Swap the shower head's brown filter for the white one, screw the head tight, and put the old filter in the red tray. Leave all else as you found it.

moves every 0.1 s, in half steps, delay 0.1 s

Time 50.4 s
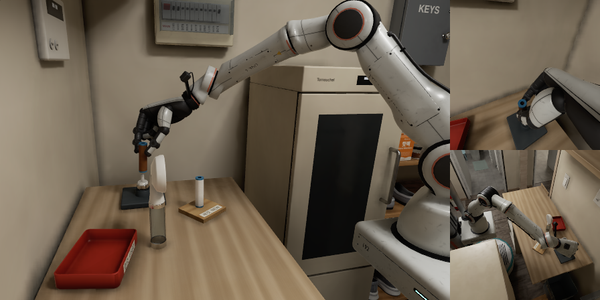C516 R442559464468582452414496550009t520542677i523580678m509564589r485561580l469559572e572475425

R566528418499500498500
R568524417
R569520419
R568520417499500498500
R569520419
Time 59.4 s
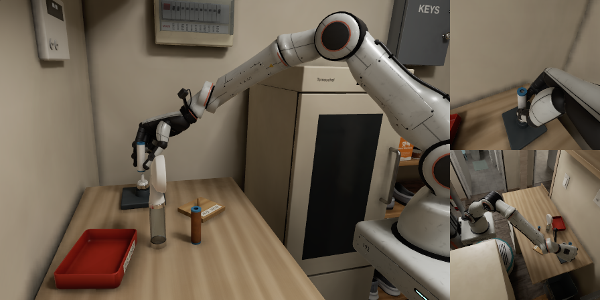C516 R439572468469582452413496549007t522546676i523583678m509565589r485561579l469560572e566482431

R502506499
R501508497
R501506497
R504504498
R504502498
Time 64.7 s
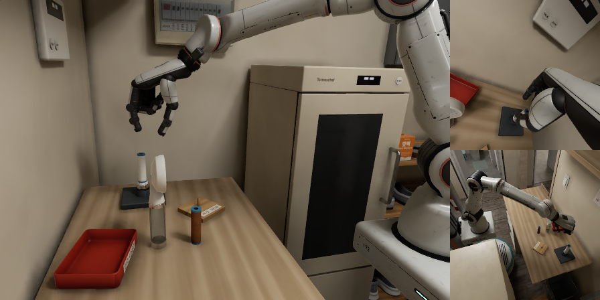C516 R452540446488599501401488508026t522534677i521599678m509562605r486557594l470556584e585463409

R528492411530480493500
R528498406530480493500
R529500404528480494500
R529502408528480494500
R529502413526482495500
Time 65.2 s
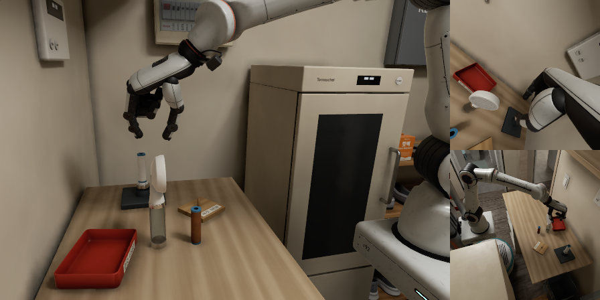C516 R460539420490595530401495484026t522534677i521599678m509562605r486557594l470556584e598457396

R524502428522486495500
R518502448516488497500
R510500474508494499500
hold
hold
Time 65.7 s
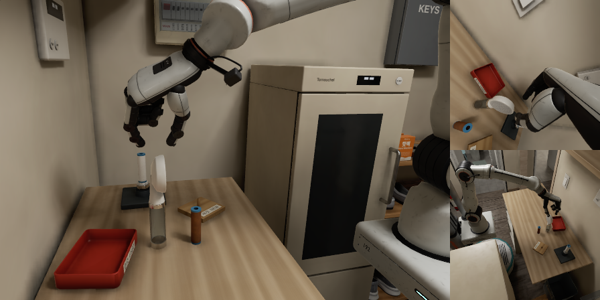C516 R463539409489590542403500476026t522534677i521599678m509562605r486557594l470556584e602456393

hold
hold
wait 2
R503500501
hold
hold
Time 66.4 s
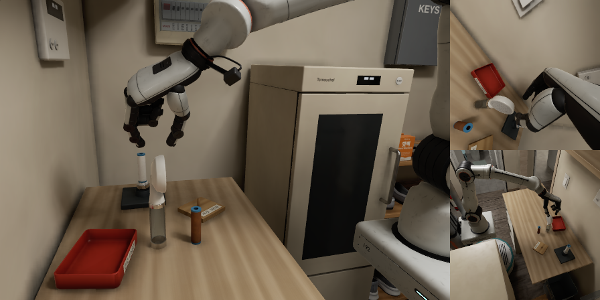C516 R463539409490591541403500476026t522534677i521599678m509562605r486557594l470556584e602456393

hold
R503514492
R502530484
R502540484
R505544487
R505542491500500500500
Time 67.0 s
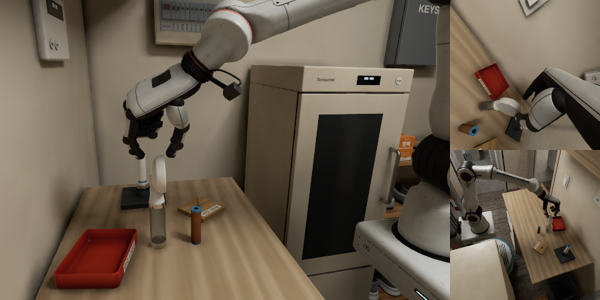C516 R464546406490591541403500476026t522534677i521599678m509562605r486557594l470556584e601457393

R504538494t500503500i500496500
R503524497t500505500i500494500
R504510498i500494500
Rt500504500i500494500
Rt499504500i500494500
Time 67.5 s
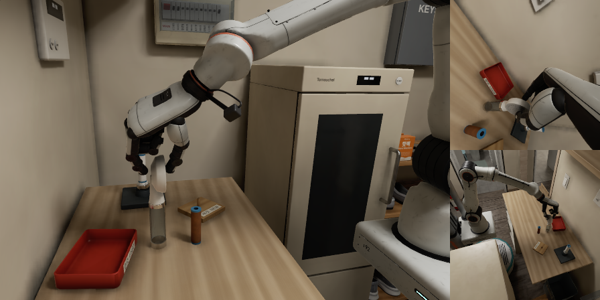C516 R464554405490591541403500476017t522539677i522593678m509562605r486557594l470556584e598457393

Rt499504500i500494500
Rt500504500i501493500
Rt500501500i500497499
Rt501507498i501493497m500500498r500500499l500500499
R501492502t501513496i501488496m500499495r500500496l500500496
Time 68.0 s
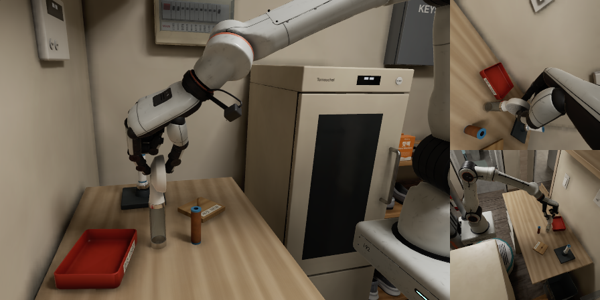C516 R464554405490591541403500476013t521541677i522587678m509562605r486557593l470556584e598457393

R500482500t501516496i502486496l501500496
R502470499t501515496i502486496m500500495r499500496l501501496
R503464501t501515496i502485495m500500495r499500496l501501496
R503462501r500500496
R503464501m500500496r500501496l500501497
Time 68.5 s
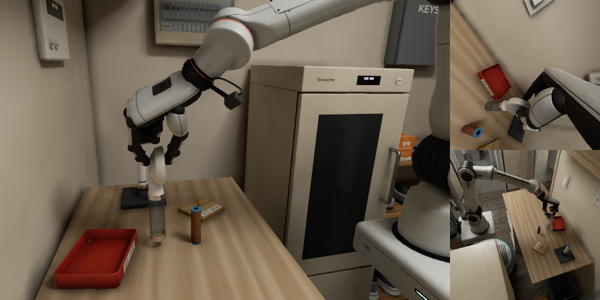C516 R464548405490591541403500476011t522542676i522587678m509562598r486557587l470557578e600457393

R502478499i502486496m500500496r500501496l500501497
hold
Rm500500496r500501497l500501497
hold
R501492502m500501497r499502498l500501498
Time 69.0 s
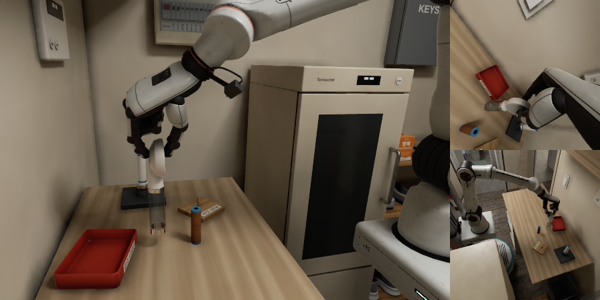C516 R464544405490591541403500476011t522542676i522587678m509562592r486558582l469558573e601456393

R500474504
R500450509m500502498r499502498
R497428517500498500500
R493416527
R488414541500496500500
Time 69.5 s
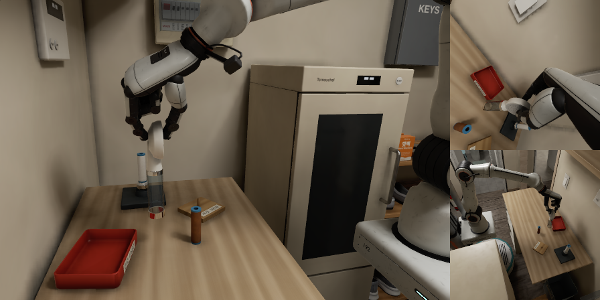C516 R463530408489591541403500475012t522542676i522587678m509564589r485560579l469559572e603456393

R482420552500494500500
R476436568500494500500
R471448577501494502500
R469460582503492501500
R470466586503492501500
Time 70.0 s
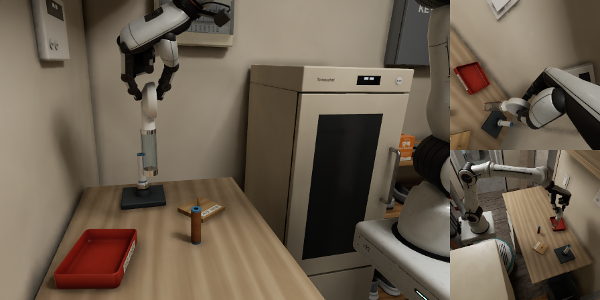C516 R456514424487590540405500469012t522542676i522587678m509564589r485560579l469559572e597457396

R469470588501492502500
R469472586502492504500
R468480589502492504500
R468490589501492502500
R468500589503494501500
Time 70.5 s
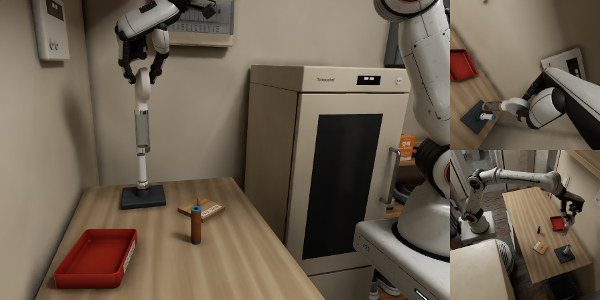C516 R446508448483590540408499461012t522542676i522587678m509564589r485560579l469559572e584463405

R469506582503496501500
R477508565502496504500
R486506546
R495502522
R500498504
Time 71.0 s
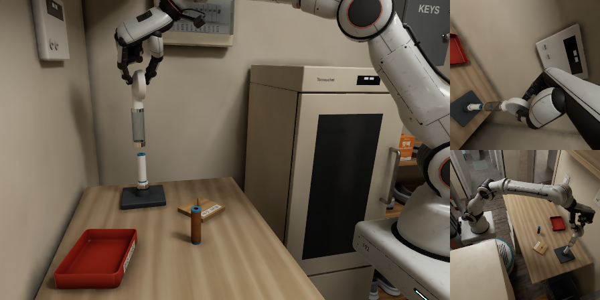C516 R439510467480590539409499458012t522542676i522587678m509564589r485560579l469559572e571472415

hold
hold
hold
R503496497
R503494497
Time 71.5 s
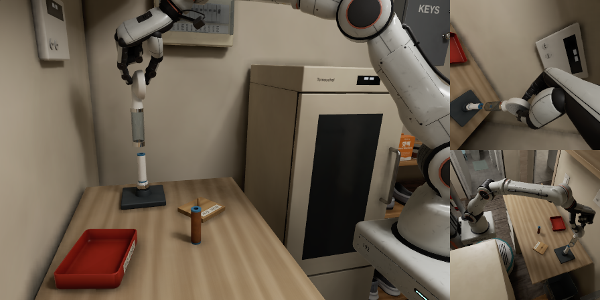C516 R439510467480590540409499458012t522542676i522587678m509564589r485560579l469559572e571472416

R503494497
hold
hold
hold
R505498498
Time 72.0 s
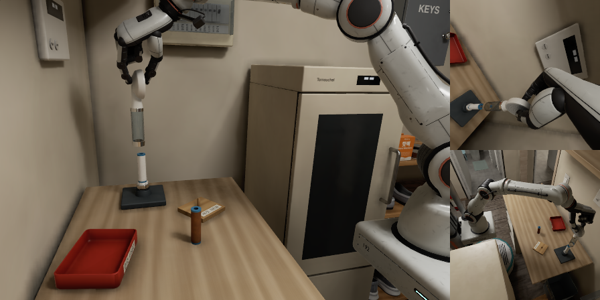C516 R439510467480589540409499458012t522542676i522587678m509564589r485560579l469559572e571472416

R507502497500498500500
R506504495
R509506496
R509506496
R509506496
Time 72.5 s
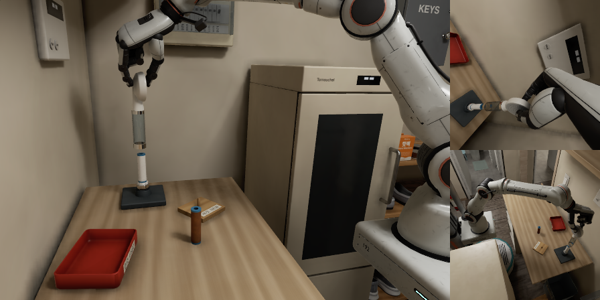C516 R440512466480590540410499457012t522542676i522587678m509564589r485560579l469559572e572471415

R508506494
R506506495498500501500
R505508498
R504508500
R504506498
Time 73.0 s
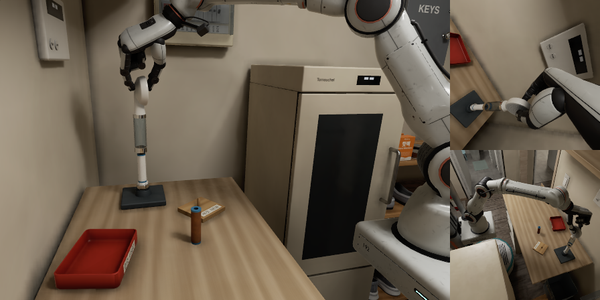C516 R441515466480590539410498457012t522542676i522587678m509564589r485560579l469559572e574469414

R503506497
R504508498
R504506498
hold
hold
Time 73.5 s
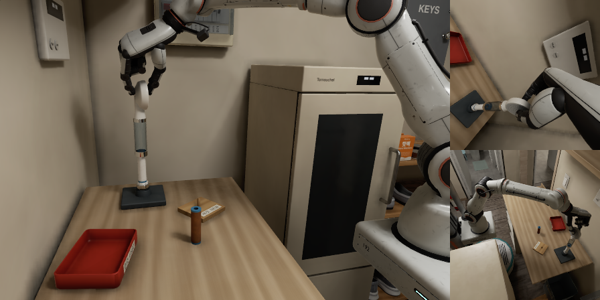C516 R441517465480590539410498457012t522542676i522587678m509564589r485560579l469559572e575469414

hold
hold
R502520499
R504546498
R504566498
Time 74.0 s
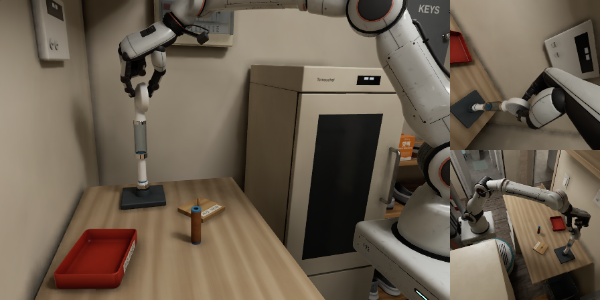C516 R441521465480590539410498457012t522542676i522587678m509564589r485560579l469559572e575469414

R504568498
R504562498
R504548498
R504524498
hold
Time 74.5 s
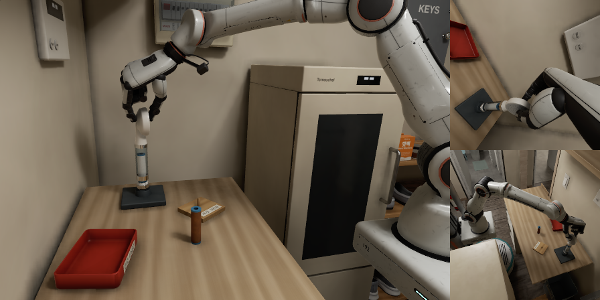C516 R441537465480590539410498457012t522542676i522587678m509564589r485560579l469559572e575469414

hold
hold
hold
R502500499
hold
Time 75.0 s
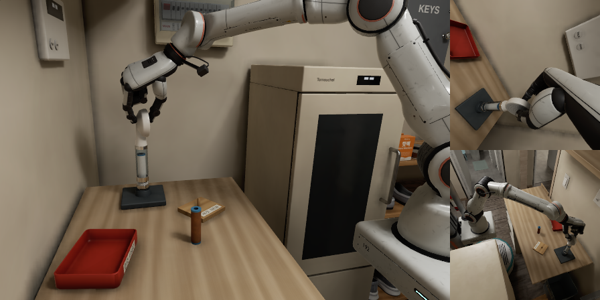C516 R441538465480590539410498457012t522542676i522587678m509564589r485560579l469559572e575469414

R504502498
R504502498
R504502498
R504502498
R504504498
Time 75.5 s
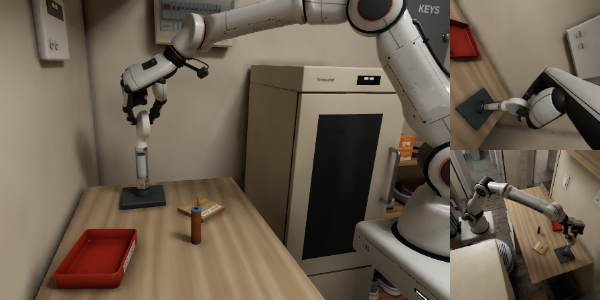C516 R441539465480590539410498457012t521542676i522587678m509564589r485560579l469559572e575469414

R502496499
hold
hold
hold
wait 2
R501498497501516502500
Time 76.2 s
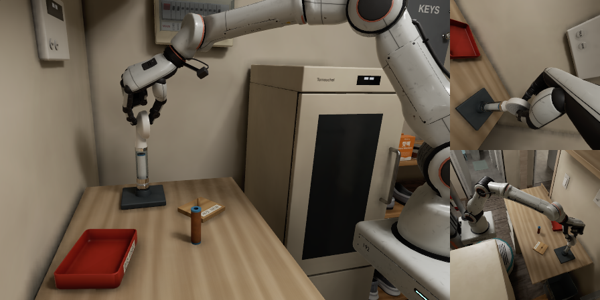C516 R441539465480590539410498457012t521542676i522587678m509564589r485560579l469559572e575469414

R500500496500532500500
R499500492500538500500
R500500489502538499500
R500500489502538499500
R498500490502538499500i503483495
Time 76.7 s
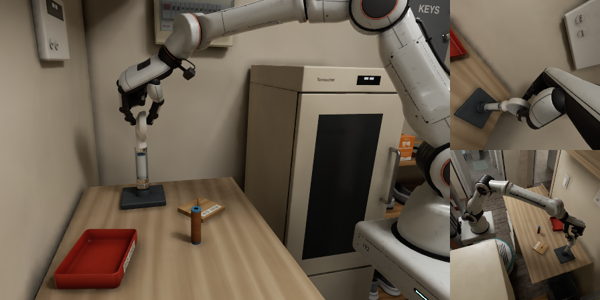C516 R440539466490590543402498482012t520543676i522588678m509564589r485560579l469559572e574468411

R498500490502536499500
R499498492501534502500
R500492491501522502500
R501488493502508499500
hold
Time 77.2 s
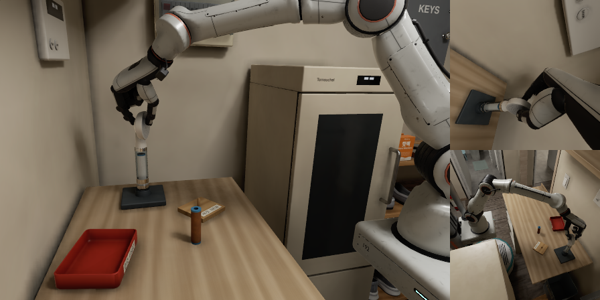C516 R440539465503590544401497513012t520543676i522588678m509564589r485560579l469559572e570470407

hold
R503490492
hold
Rt501511497i501488496
R500492496499500498500t500504499i500496499
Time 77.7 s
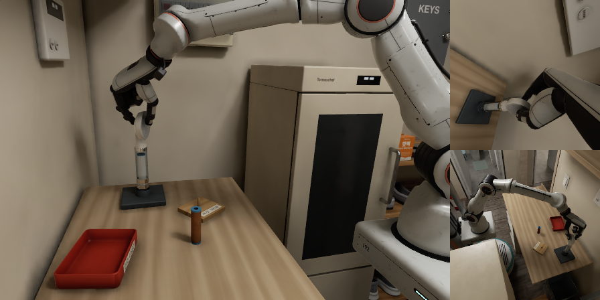C516 R440539465504590544401498513012t521543676i522588678m509564589r485560579l469559572e570470407

R499494498497500497500t500499500i500501500
R497496499495500498500t500499500
R498498501497500497500t500499500i500502500
Rt501499500i500503500
Rt501495500i500507500m500499502r500499502l500499502
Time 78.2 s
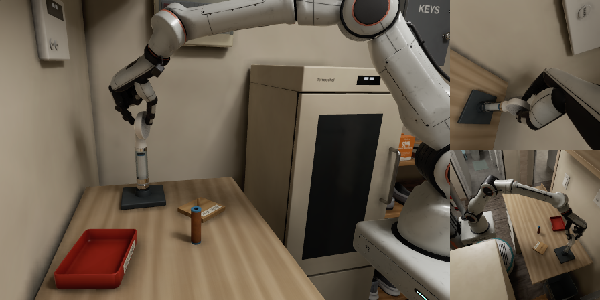C516 R439539465506591542401500513017t520539677i522590679m509564589r485560579l469559572e568472408

Rt501489500i500511500m500500503r501496504
Rt501484500i500515500m500498510r500498508l501498507
Rt500487500i499514500m499499508r500499506l501499505
Rt500494500m499500509r500500504l502497505
Rm500500507r500500503l501498504
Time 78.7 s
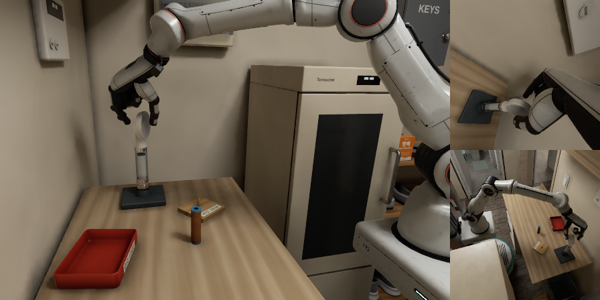C516 R439539465506591542401501514039t521524677i522607679m509562598r486558587l469557578e568472408

Rm500499506r500500503l501498504
Rr500500503
Rr500500503l500500502
Rr500500503l500501502
hold
hold
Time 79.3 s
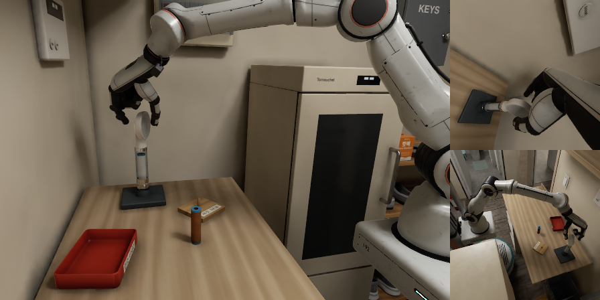C516 R439539465506591542401501514042t521523677i521610678m509562605r486557594l470555584e568472408

hold
hold
hold
R503498501
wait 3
R521496517501492506500
R542496534501484513500
R556496543500482515500
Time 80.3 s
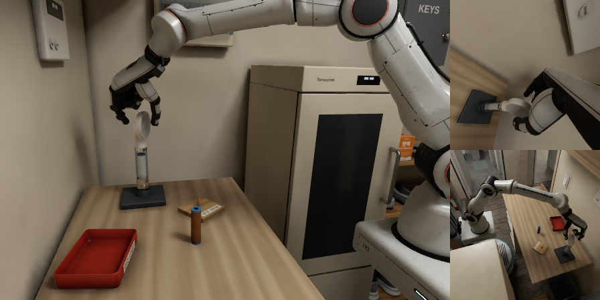C516 R440539467504591542401499511042t521523677i521610678m509562605r486557594l470555585e570471409

R560498537500482515500
R562502516499482513500
R566502490499484512500i501498499
R552502465499484507500i501497499
R532502444498482501500i501495500
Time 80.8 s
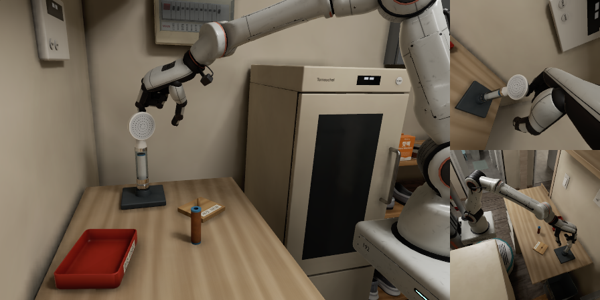C516 R455539473484589542401485494044t521523677i520614678m509562605r486557594l470555585e588461408

R497500440497482499500i501497500
R465500448497482499500
R443502471499488498500i500501500
R432502495499494498500i500503500
R440500527
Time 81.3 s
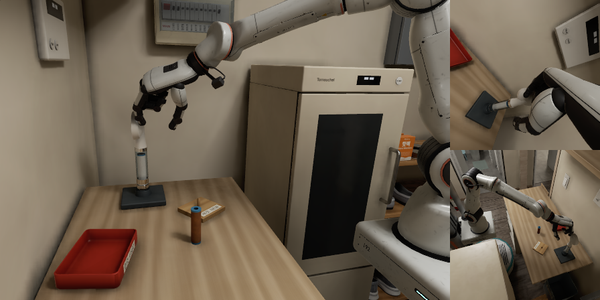C516 R452540460477589539403484480040t521522677i522606677m509562605r486557594l470555585e589461406

R458500554i499504501
R490496566
R521496565
R549496550
R568498524i500498500
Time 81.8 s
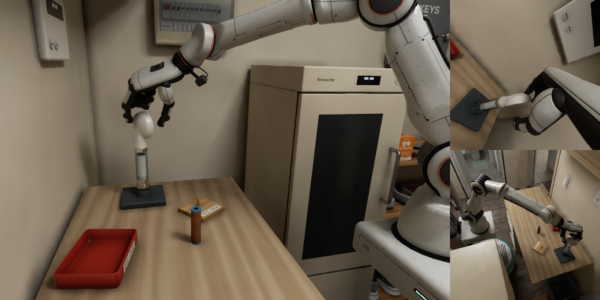C516 R444540473478590538404485478044t521522677i521613679m509562605r486557594l470555585e580466413

R568498489i500497499
R556498459
R531500438i501496500
R503500429
R470502439
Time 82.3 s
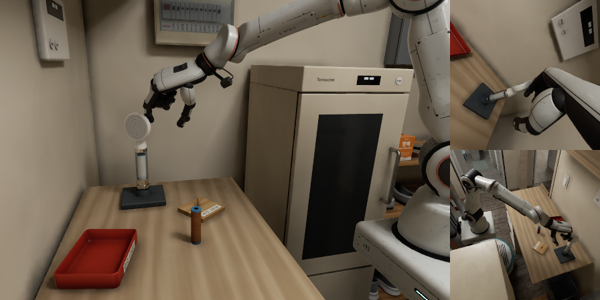C516 R458540469476589538404483479042t521522677i521610678m509562605r486557594l470555585e592460408

R445500457
R436500489
R437500520i500503500
R456500548i500503500
R482498567i500503500
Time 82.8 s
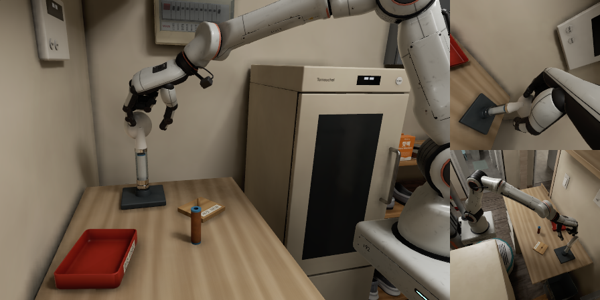C516 R445540462478590539403485479041t521523677i522608678m509562605r486557594l470555585e583464409

R517496567
R545498556
R562496527
R571498497i500498499
R560498468500492500500i500497499
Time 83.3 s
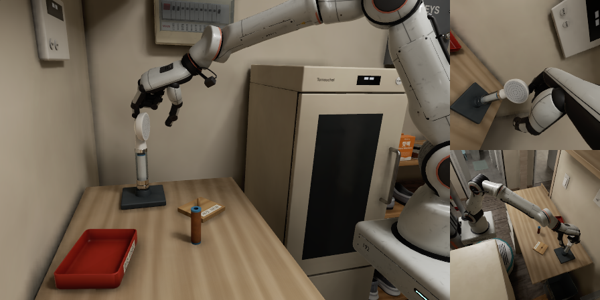C516 R452541476477589538404484478044t521523677i521613678m509562605r486557594l470555585e587463411

R541500451499480498500i500495500
R508502444499474498500
R474500446499474498500
R448502467499474498500
R432500495499474498500
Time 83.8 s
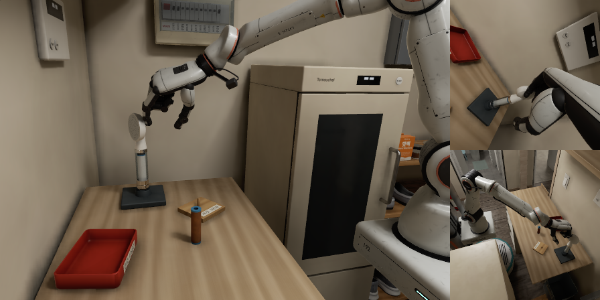C516 R454540463470589533410484460041t521523677i521608678m509562605r486557594l470555585e587462411

R434502530499476498500i500503500
R444500556498476501500i500503500
R469498562499476503500
R490498555499476503500
R500498524504476498500
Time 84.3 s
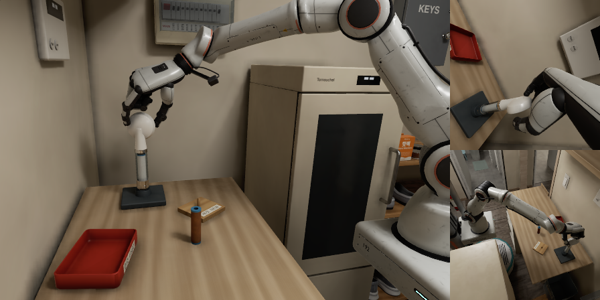C516 R440541471464590526420485442043t521522677i521611678m509562605r486557594l470555585e573473422

R503498488506476495500t500503500i500501501
R505498467509476491500t500506500
R509496467511476491500t500506500
R505496476511476491500t500505500i500499500
R498496481509476491500t500505500i500499499
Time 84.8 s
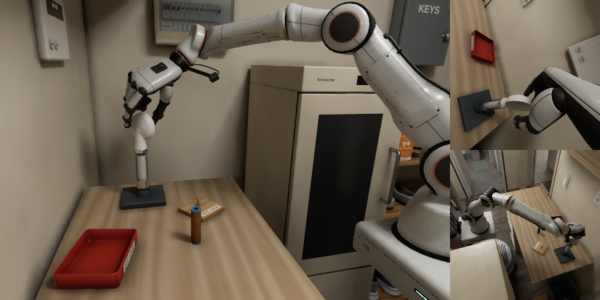C516 R440541469463590523436493424038t521527677i521612679m509562605r486557594l470555585e568478426

R496500486506484493500t500504500
R499498494t500503499i500495499m500500499r500500499l501500499
Rt499500500i500499500m500501500r500499500l501500500
Rt500501500i500495500
Ri500496500m500500501
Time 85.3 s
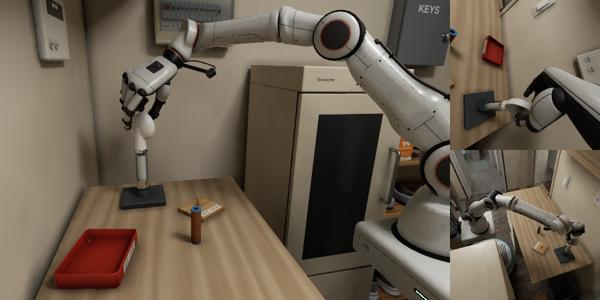C516 R440541467465591523445500416032t521532676i521609678m509562605r486557594l470555584e564482427

Rt500501500
Ri500496500r500501500
Ri500496500
Ri500496500
Rt500502500i500499500
R504496498500504500500t500499500
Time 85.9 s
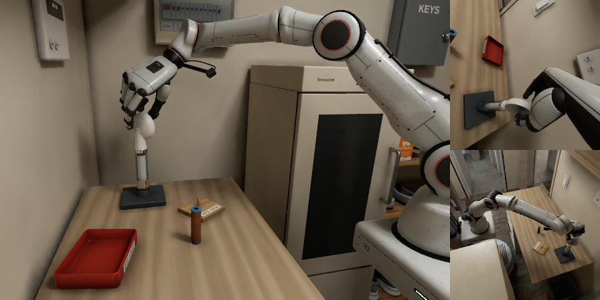C516 R440541467465591523445500417027t521533677i522602678m509562606r486557594l470555585e564482427

R503494497500512500500t501503500i500498500
R502494495500512500500t501510498i501490498m500500497r500500497l500501498
R503498497t500504500i499496500m500501500r499500500l500501500
Rt499502501i499498501m500500501r500500501l500500501
R501498497t500496501i499500501
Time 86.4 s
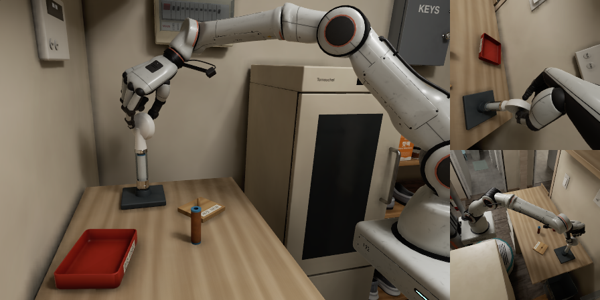C516 R440541467467591525439500420021t521538677i521598678m509562605r486557594l470556584e565480425

R501498497i500496500
Ri500494500
hold
Ri500495500
Ri500494500
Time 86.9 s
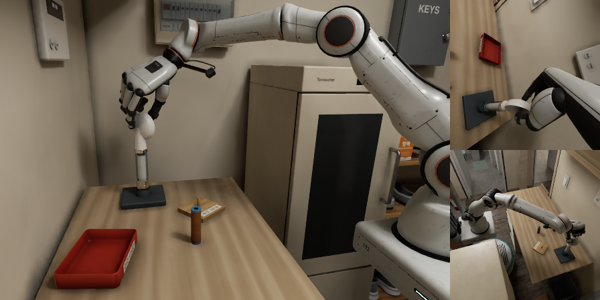C516 R439541467467591525440500420021t522535677i522592678m509562605r486557594l470555585e565480425

Ri500494500
Ri501494500
Ri501494500
Rt500507499i501494498m500500499r500500499l500500499
Rt501519496i502483494m500500496r500500496l500501497
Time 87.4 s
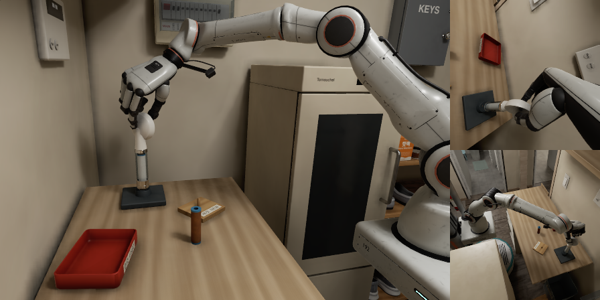C516 R439541466466591525440500420016t522536677i523585679m509562605r486557594l470555585e565480425

R504498500500506500500t502529492i504473489m500499495r500500496l501500496
R504496498500514500500t503531490i506470487m500500495r500500496l501501496
R503496497500518500500t503531490i506468486m500500495r500500496l501501496
R504498494500520500500i502467486m500500496r500500496
R507498492502524499500t504532490i498469487m500500496r500501496l500501497
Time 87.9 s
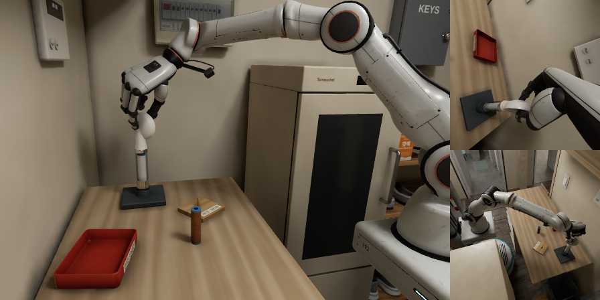C516 R439541467470591529430499428012t520539676i527583678m509562597r486557587l470557578e568477423

R505496496503528501500t506532490m500500496r500501496l500501497
R503496497503528501500m500500496r499501496l500501497
R501496497500530500500m500500496r499501496l500501497
R501496497500532500500
R501496497503530501500t507531490i506469487m500501497r500502498l500501498
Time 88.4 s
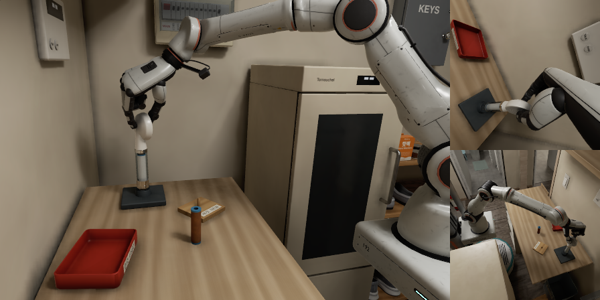C516 R440541466479591535415500448012t519540676i522584678m509562592r486558582l469559574e571473418

R501496497503530501500
R501496497501532502500m500502498r500502498
R502498495501532502500
R502498495502532499500
R502498495502532499500
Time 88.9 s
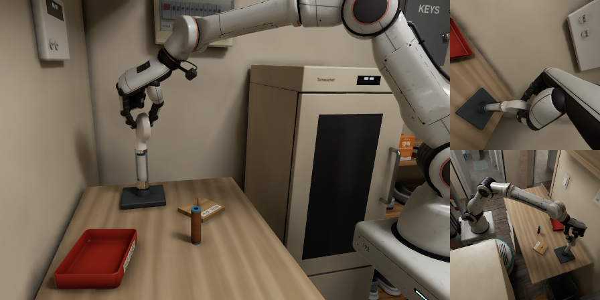C516 R439541466490591540403500477013t519540676i525584678m509564589r486561579l469559572e572470413

R502498495502532499500t509531490
R502498495502532499500
R502498495502532499500t511532490
R505498496501528497500
R505498496501520497500t515533489
